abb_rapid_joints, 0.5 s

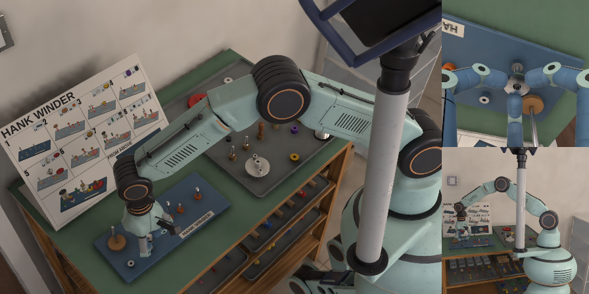R joints -60 49 74 -10 55 -14, 287 525 61, -1 -3 -100, 19 98 -3, 23, tips 0 -18 132, 18 10 132, -18 10 132. Torso joints 252. Base. Camera -310 821 1162, 49 -43 -76, -66 -75 0
MoveAbsJ [-59.5,48.5,73.8,-9.9,55.1,-14.1], vmax, fine, tool0;
g_MoveTo 22.9;
Set_thumb [0.0,-17.8,131.8];
Set_index [17.9,9.7,131.9];
Set_middle [-17.8,9.7,132.0];
Set_torso [252.3];
Set_base [0.0,0.0,0.0];

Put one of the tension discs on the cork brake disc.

MoveAbsJ [-59.5,49.0,73.9,-10.0,54.6,-14.0], vmax, fine, tool0;
g_MoveTo 8.2;
Set_thumb [0.0,-16.8,131.7];
Set_index [12.1,8.6,129.1];
Set_middle [-13.4,7.9,129.3];
